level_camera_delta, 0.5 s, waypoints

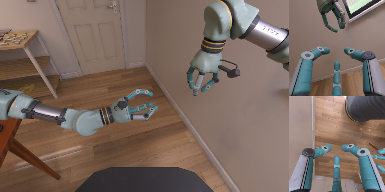R 197 305 376, 0 100 0, -100 0 0, 30, tips 0 -23 146, 20 11 146, -20 11 146. L 24 352 349, 92 0 39, 39 0 -92, 44, tips 0 30 147, 26 -15 147, -26 -15 146. Base. Head 0 42. Camera 1310, 0 67 74, 100 0 0

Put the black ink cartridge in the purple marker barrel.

R500500499500500500499t500500500i500500501m500500501 L500500499t500500500i500500500m500500500 B538511521
